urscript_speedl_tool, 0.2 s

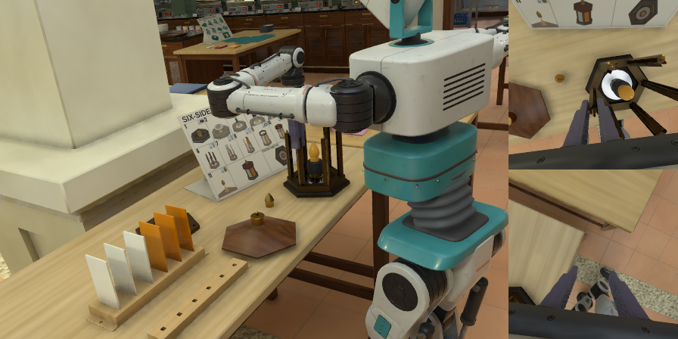R 458 529 1592, 0 100 0, 95 0 -32, 62. L 77 507 1395, 0 100 0, 64 0 77, 16. Base. Camera 1502, -4 38 92, 99 11 0

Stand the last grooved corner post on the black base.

speedl(in_tool([0.000, 0.000, 0.000, 0.00, 0.00, 0.00]), a=5) # right
rq_move(132) # right
speedl(in_tool([0.000, 0.001, 0.020, 0.00, 0.00, 0.00]), a=5) # left
rq_move(254) # left
set_base([0.000, 0.000, 0.00])
